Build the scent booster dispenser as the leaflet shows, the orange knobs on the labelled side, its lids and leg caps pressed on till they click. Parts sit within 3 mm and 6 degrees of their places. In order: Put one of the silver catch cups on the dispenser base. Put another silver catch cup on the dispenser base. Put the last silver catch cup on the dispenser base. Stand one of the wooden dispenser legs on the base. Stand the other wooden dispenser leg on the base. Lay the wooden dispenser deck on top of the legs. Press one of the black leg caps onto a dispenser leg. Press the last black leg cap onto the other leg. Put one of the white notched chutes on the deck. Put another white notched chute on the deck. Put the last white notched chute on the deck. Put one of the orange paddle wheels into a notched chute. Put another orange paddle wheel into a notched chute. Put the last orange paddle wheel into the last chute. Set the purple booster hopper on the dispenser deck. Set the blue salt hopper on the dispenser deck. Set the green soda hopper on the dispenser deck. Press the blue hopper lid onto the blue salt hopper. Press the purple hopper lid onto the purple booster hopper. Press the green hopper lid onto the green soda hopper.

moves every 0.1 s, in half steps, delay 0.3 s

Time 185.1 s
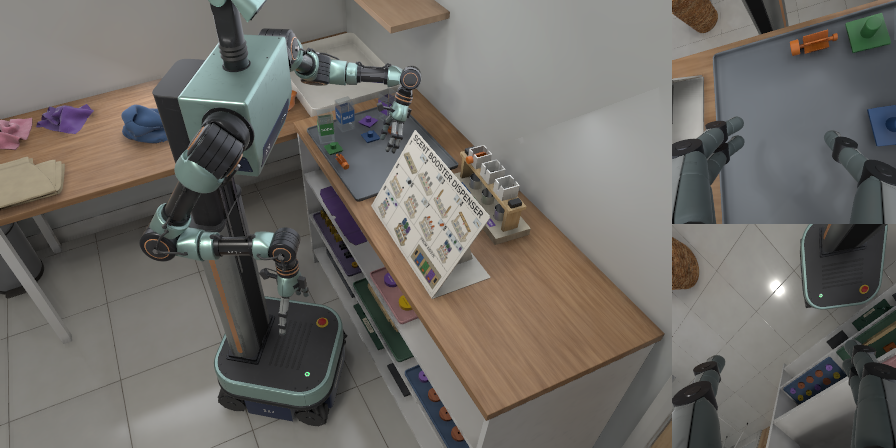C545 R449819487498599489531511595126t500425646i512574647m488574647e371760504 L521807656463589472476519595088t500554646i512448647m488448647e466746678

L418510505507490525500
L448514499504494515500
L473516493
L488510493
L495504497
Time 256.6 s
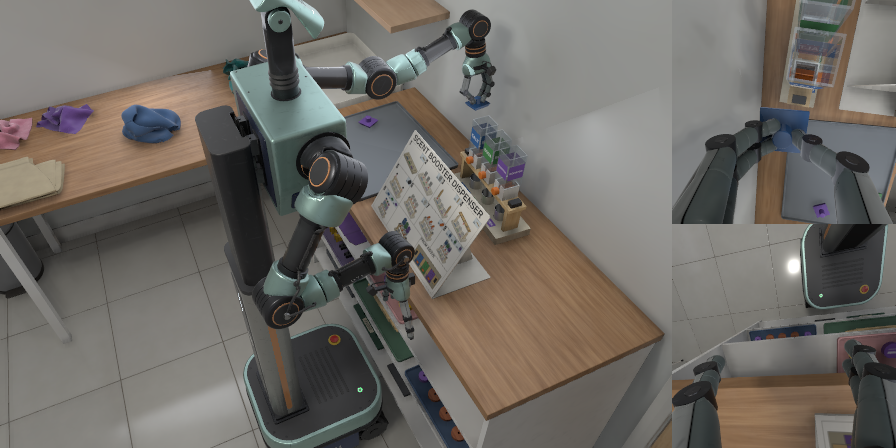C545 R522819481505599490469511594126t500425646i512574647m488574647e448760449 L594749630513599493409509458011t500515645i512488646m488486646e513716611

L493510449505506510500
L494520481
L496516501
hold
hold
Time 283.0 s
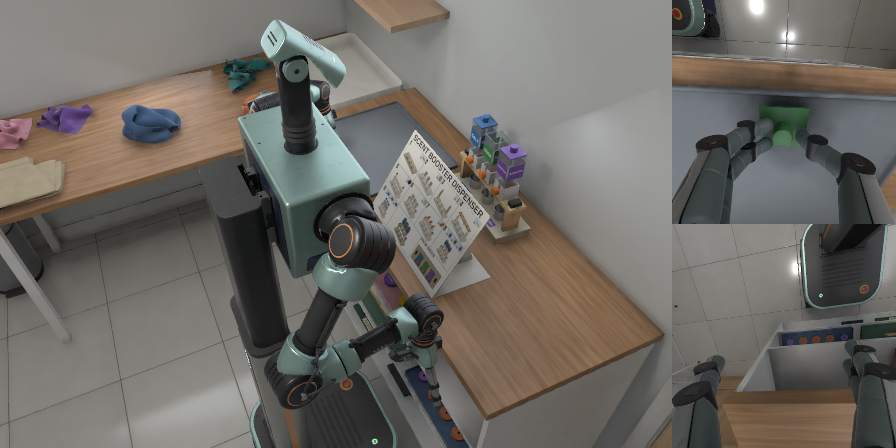C545 R533819432505599490469511594126t500425646i512574647m488574647e460760400 L476820675517598504461503592023t500521646i512480647m488481647e433736605

Lt500499500i500506500m500503500
Lt500496498i500503498m500504498
L501498498t500489495i500507496m500508496
Lt500482492i500511495m500512495
L501494498t500482492i500512495m500513495
L505474498
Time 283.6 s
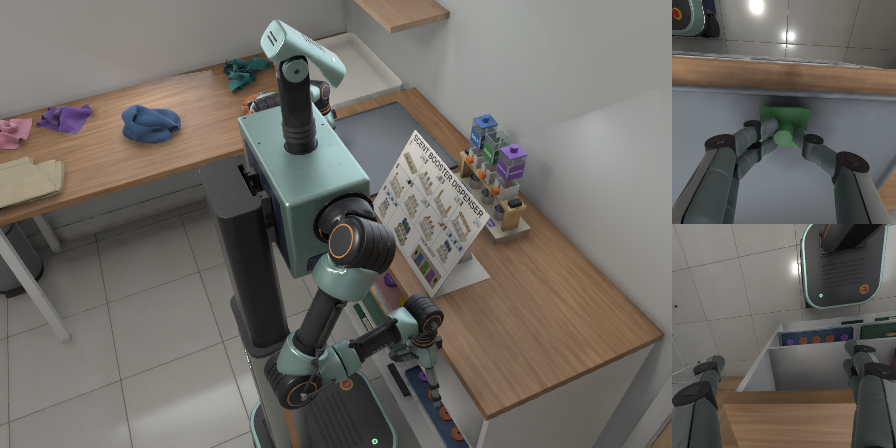C545 R533819432505599490469511594126t500425646i512574647m488574647e460760401 L476820675517598504461503592014t500518646i512486647m488486647e433736605

L513452498t500484493
L538430501499502497500
L563414501497502497500
L578402502495500496500
L578394500497500497500
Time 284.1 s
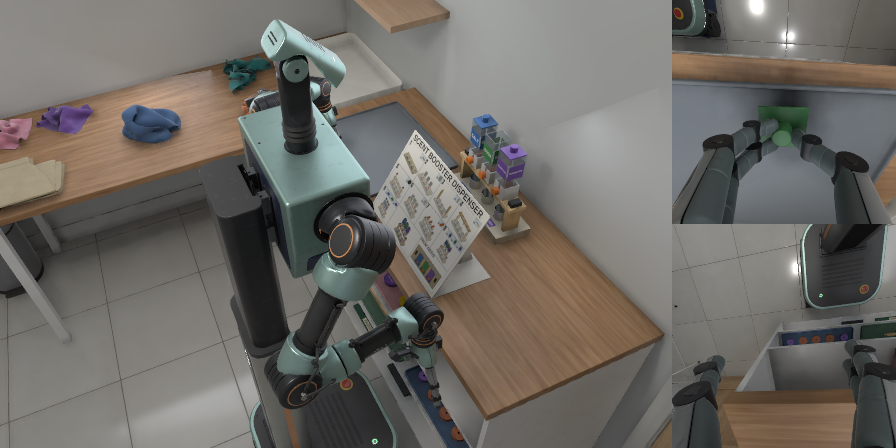C545 R533819433505599490469511594126t500425646i512574647m488574647e460760400 L478816675517598504461503592011t500515645i512486646m488487646e432733605

L577388498499500497500
L577390494499498497500
L591408484499496496500
L606438472498496493500
L617470459499498491500
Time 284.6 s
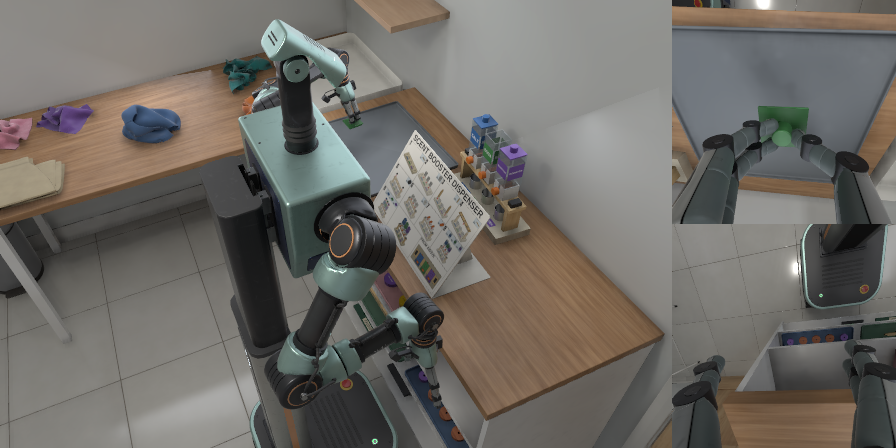C545 R533819433505599490469511594126t500425646i512574647m488574647e460760400 L497790676520598502462506592011t500515645i512486646m488487646e439729610

L624488451497500490500
L621488446499502491500
L618474444499502491500
L615462441501502490500
L611454440501502490500
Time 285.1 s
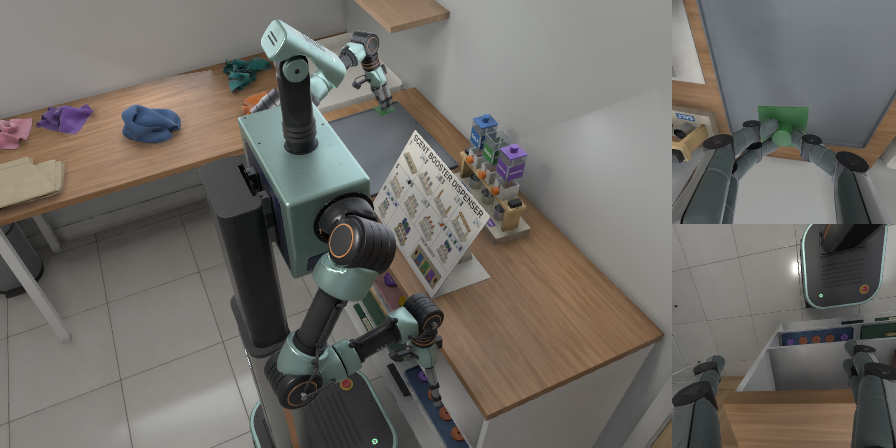C545 R533819433505599490469511594126t500425646i512574647m488574647e460760401 L525776668526597501460510591011t500515645i512486646m488487646e459733608

L608444437501504492500
L603438439503504492500
L600430436503502492500
L595426432503502492500
L588424427505502493500
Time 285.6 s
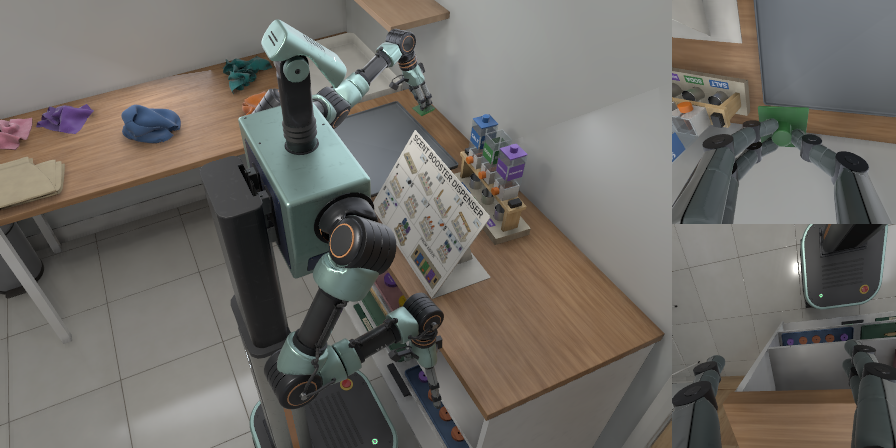C545 R533819432505599490469511594126t500425646i512574647m488574647e460760401 L556767654533594500463513592011t500515645i512486646m488487646e481734601

L583424423504504495500
L578424420503504497500
L576426413504504499500
L567440403505502504500
L561454390504502508500
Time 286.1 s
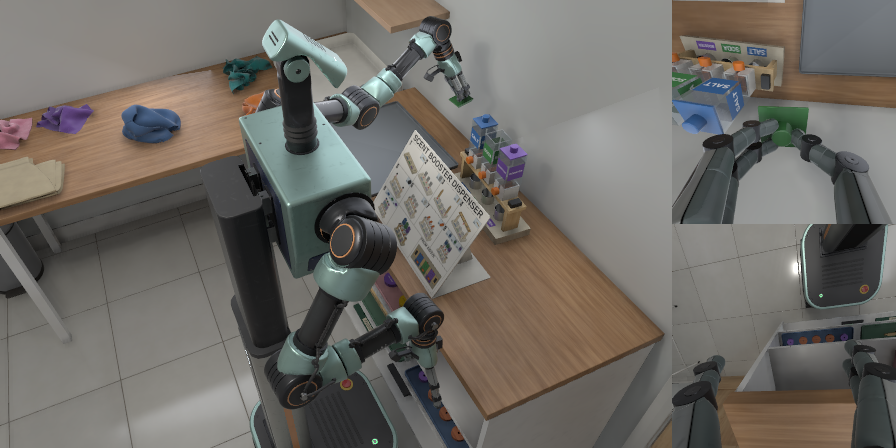C545 R533819432505599490469511594126t500425646i512574647m488574647e460760401 L582748636539592502466512593011t500515645i512486646m488487646e501727591

L547490381502504518500
L529524383501506526500
L515540393501506526500
L505540415501504522500
L500536451500502513500
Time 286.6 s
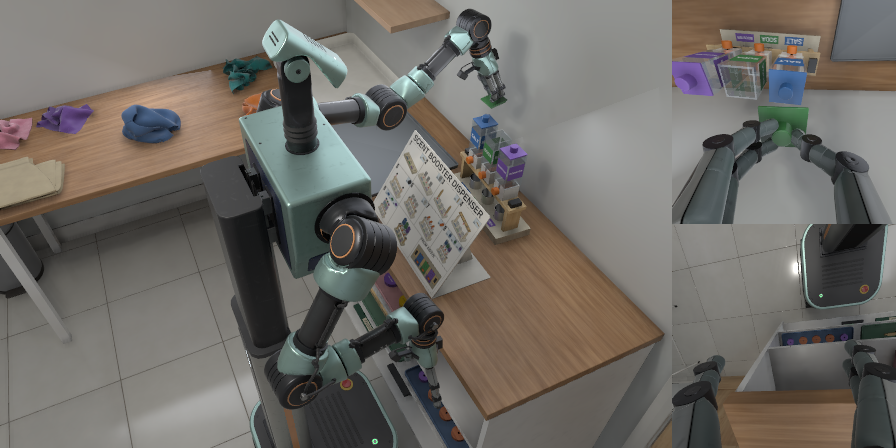C545 R533819432505599490469511594126t500425646i512574647m488574647e460760401 L599736609533594504468507595011t500515645i512486646m488487646e518718575

L498530482500500506500
L497516497
L496504501
hold
hold
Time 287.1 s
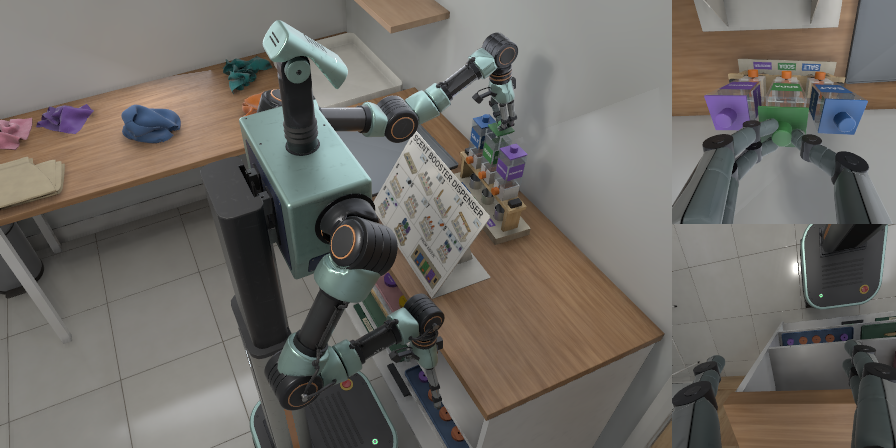C545 R533819432505599490469511594126t500425646i512574647m488574647e460760400 L602746591517598504470501596011t500515645i512486646m488487646e523719563

hold
hold
L496498501
L495498502
hold
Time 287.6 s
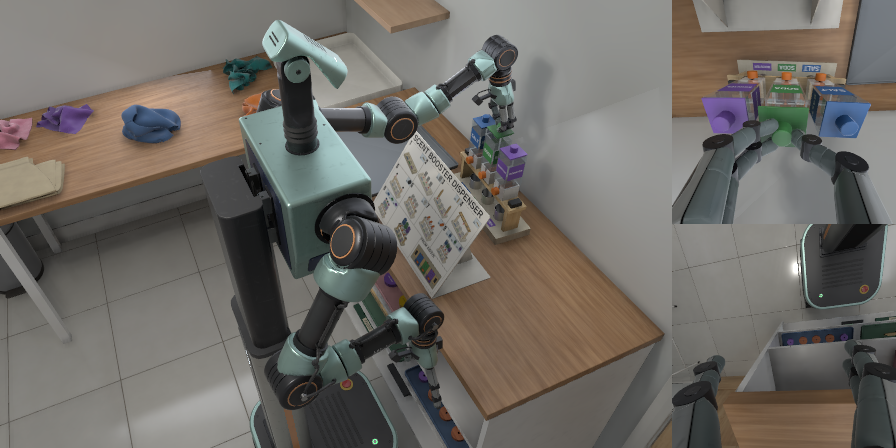C545 R533819432505599490469511594126t500425646i512574647m488574647e460760400 L601747591517599504470501595011t500515645i512486646m488487646e523719563

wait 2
L498500499
L498504499
L497508501
L497510501501500503500
L497510501
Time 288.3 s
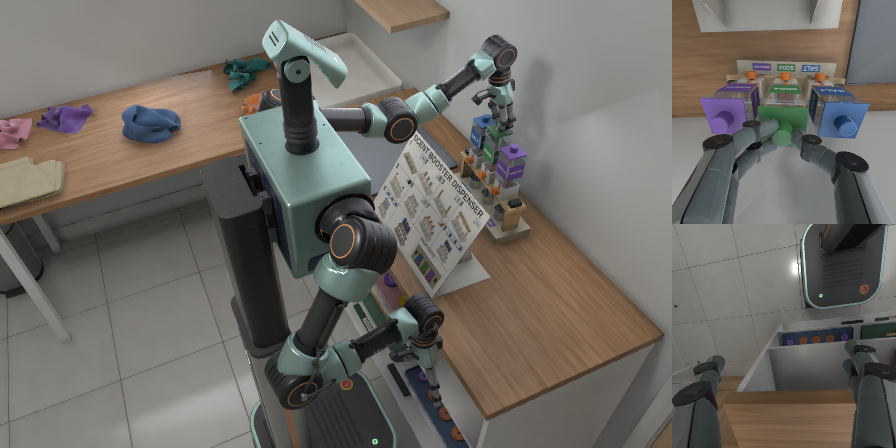C545 R533819432505599490469511594126t500425646i512574647m488574647e460760400 L601747591517599504470501595011t500515645i512486646m488487646e522720563

L498510499500500500500
L496510499
L496508499
L496508499
L498510499
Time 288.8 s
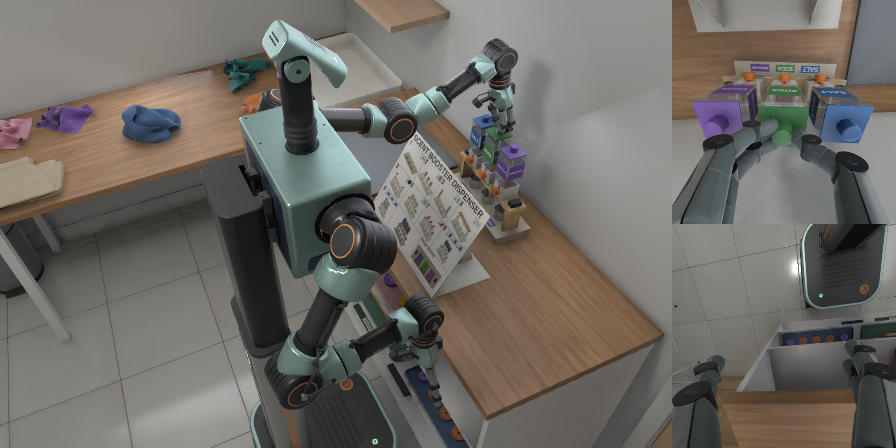C545 R533819432505599490469511594126t500425646i512574647m488574647e460760400 L601750592516599504470501595011t500515645i512486646m488487646e522720563

L498508499
hold
hold
hold
L498506499
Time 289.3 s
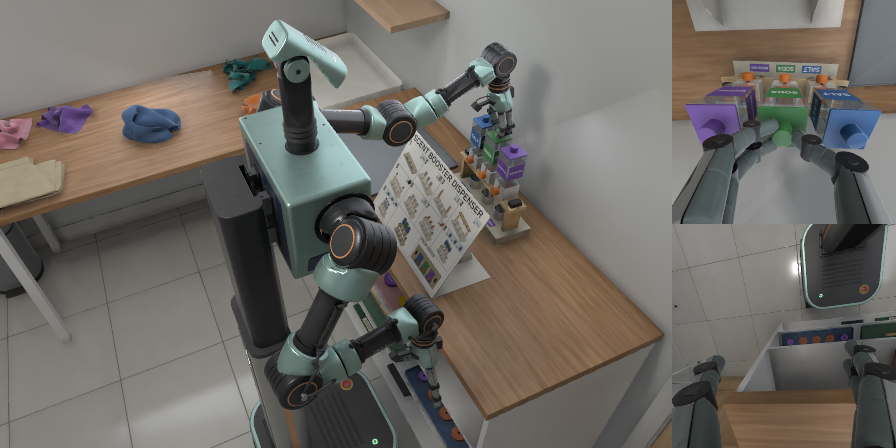C545 R533819432505599490469511594126t500425646i512574647m488574647e460759400 L601752591516599504470501595011t500515645i512486646m488487646e522722563

L498510499
L498514499
L498518499
L497522501
L497524501
L497526501
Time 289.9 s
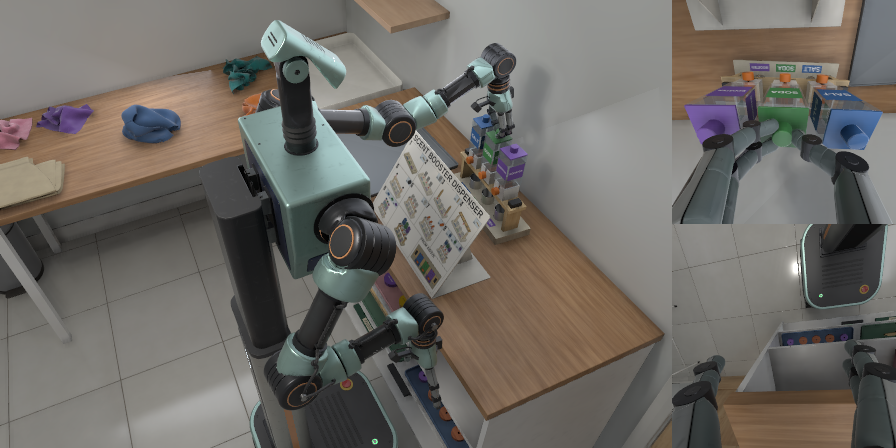C545 R532819432505599490469511594126t500425646i512574647m488574647e460760400 L601753591517599504470501595011t500515645i512486646m488487646e522722563

hold
L497526501
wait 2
L498512499499500502500
L496502499500500500500t500488495i500509497m500509496
L498498499t500496499i500503499m500503499
L496496499t500501500i500499500m500499500
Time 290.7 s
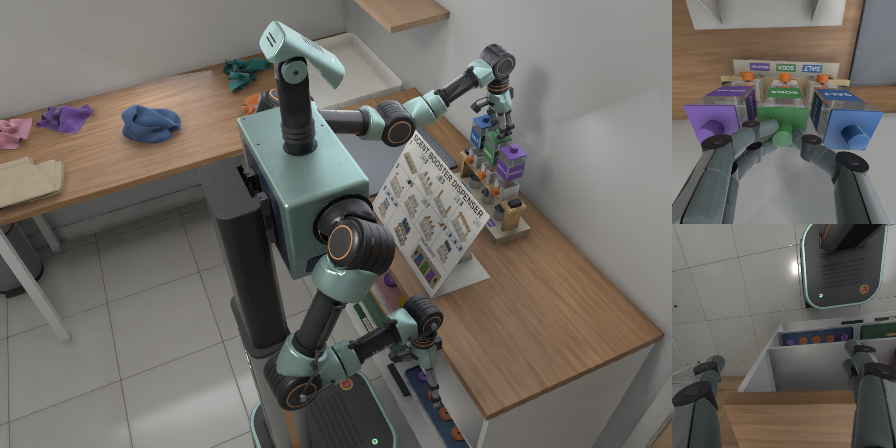C545 R532819432505599490469511595126t500425646i512574647m488574647e460760401 L601753591517598504470501595011t500515645i512486645m488488646e522722563

Lt500502500i500498500m500498500
Lt500503500i500497500m500497500
Lt500503500i500497500m500497500
L498498499m500497500
Li500500499
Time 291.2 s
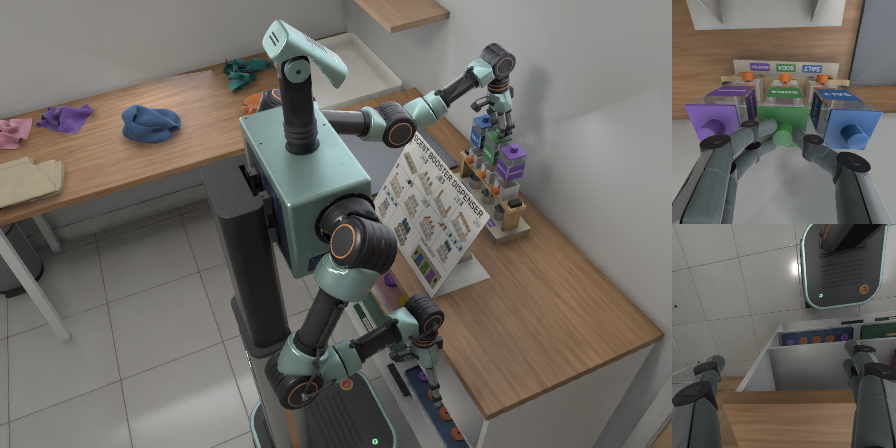C545 R533819432505599490469511594126t500425646i512574647m488574647e460760400 L601752591517598504470501595015t500517645i512484646m488485646e521723563

L498494499t500501500i500499500m500497500
L494478498t500501500m500497500
L492462497501500496500t500501500i500498501
L501454498505500485500t500501500i500498501
L509454499511500474500t500505500i500495501m500496500
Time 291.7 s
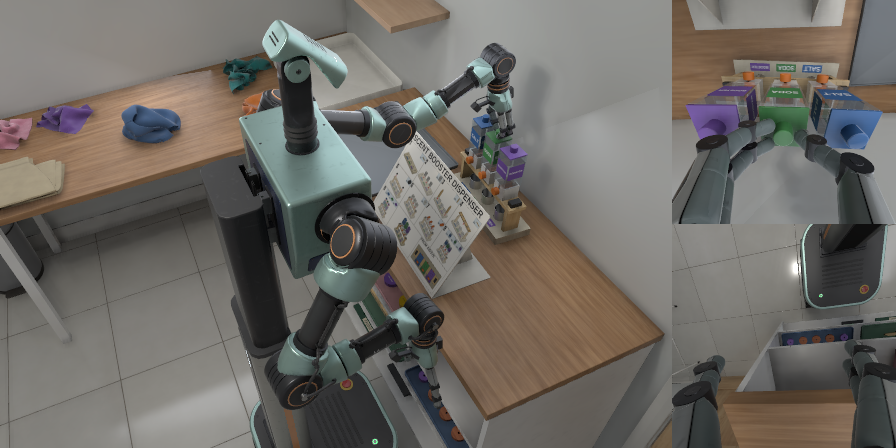C545 R533819432505599490469511594126t500425646i512574647m488574647e460760400 L601752591517598504470501595021t500520645i512482645m488482646e521723563

L504448499514500467500t500508500i500491501m500492500
L493440502515500463500
L478436501514500462500t500505500
L469434497513498464500
L465442496513498471500
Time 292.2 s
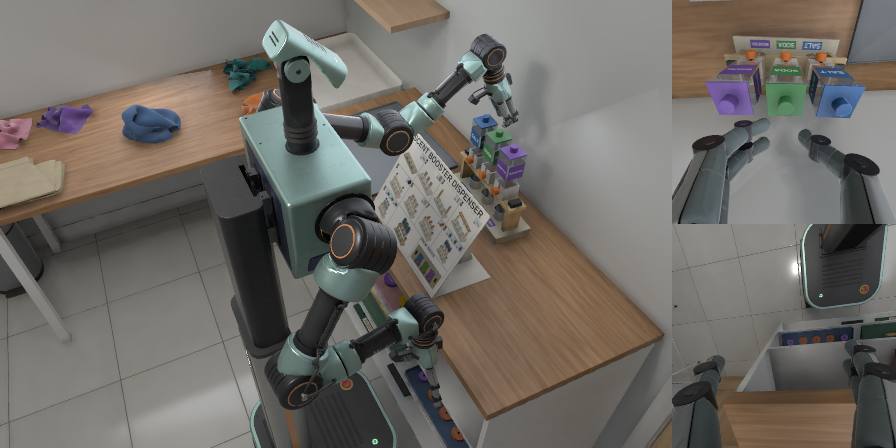C545 R533819432505599490469511594126t500425646i512574647m488574647e460760400 L603739591536592512470499595033t500526645i512476647m488476647e520728561

L465452496511498476500
L472464496509500482500
L480476497504500489500
L488488498
hold
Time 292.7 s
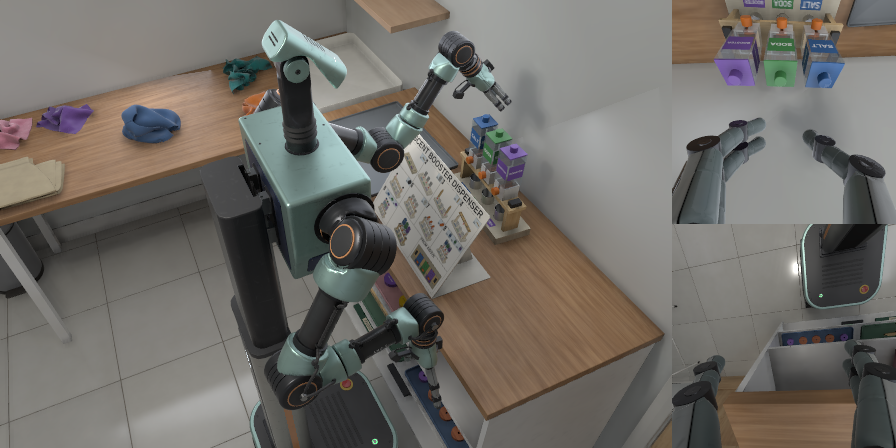C545 R533819432505599490469511594126t500425646i512574647m488574647e460760400 L595724591560577522469497595040t500529645i512472647m488472647e514739558

hold
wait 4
L498498499501500498500
hold
hold
hold
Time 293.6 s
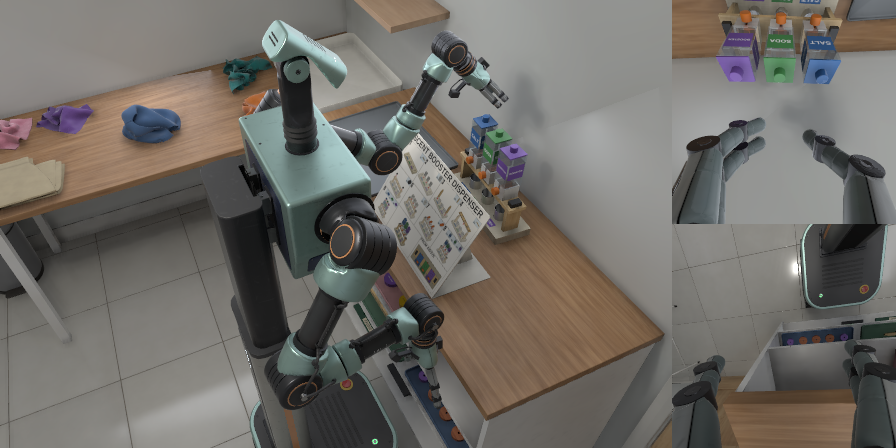C545 R533819432505599490469511594126t500425646i512574647m488574647e460760400 L594722590562575523469497595040t500529645i512472647m488472647e513741557

hold
hold
hold
hold
hold
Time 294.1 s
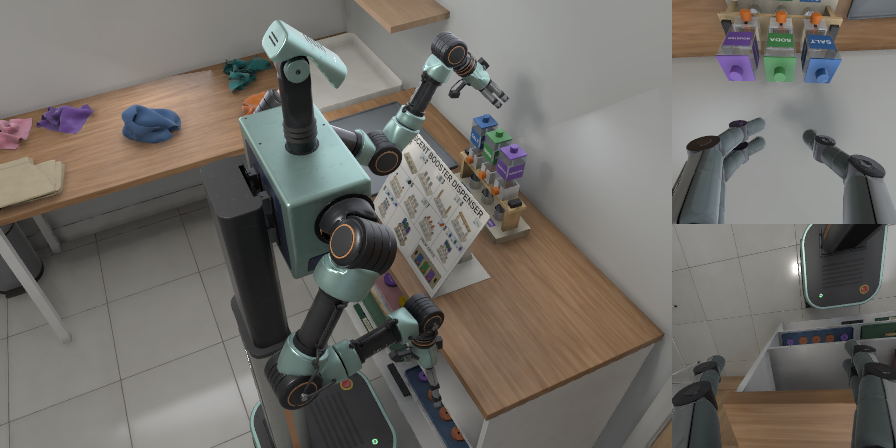C545 R533819432505599490469511594126t500425646i512574647m488574647e460760400 L594722590563574523468497595040t500529645i512472647m488472647e513741557

hold
hold
hold
hold
hold
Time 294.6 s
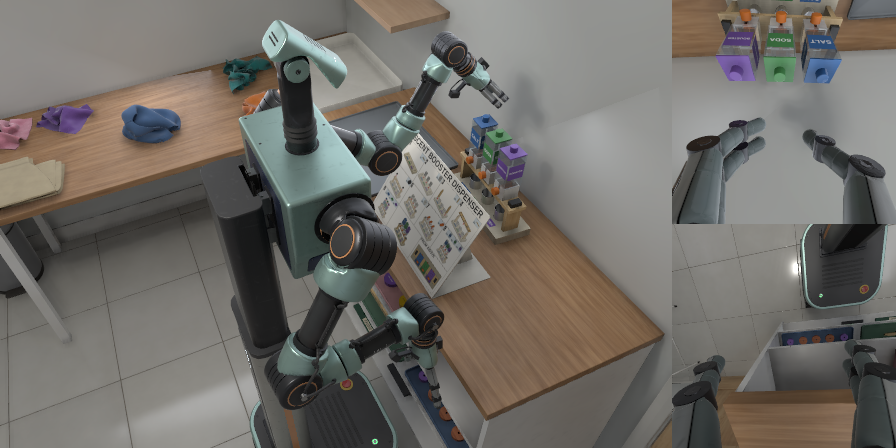C545 R533819432505599490469511594126t500425646i512574647m488574647e460760400 L594722590563574523468497595040t500529645i512472647m488472647e513741557

done
